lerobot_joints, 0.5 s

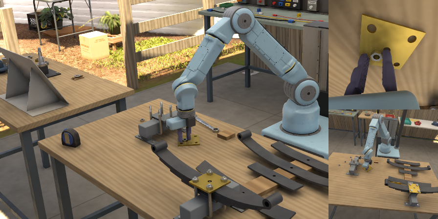R joints 29 35 11 105 -22 46 -102, 532 -177 21, 1 0 -100, -98 21 -1, 25. Torso joints 475. Camera 1645 1115 824, -57 -73 -37, -77 64 -7
{"j1.pos": 28.6, "j2.pos": 35.5, "j3.pos": 11.1, "j4.pos": 105.0, "j5.pos": -21.9, "j6.pos": 46.4, "j7.pos": -101.9, "grip.pos": 35, "t1.pos": 474.9}

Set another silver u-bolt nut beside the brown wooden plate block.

{"j1.pos": 28.5, "j2.pos": 35.7, "j3.pos": 11.0, "j4.pos": 104.9, "j5.pos": -21.9, "j6.pos": 46.3, "j7.pos": -101.8, "grip.pos": 0, "t1.pos": 474.9}
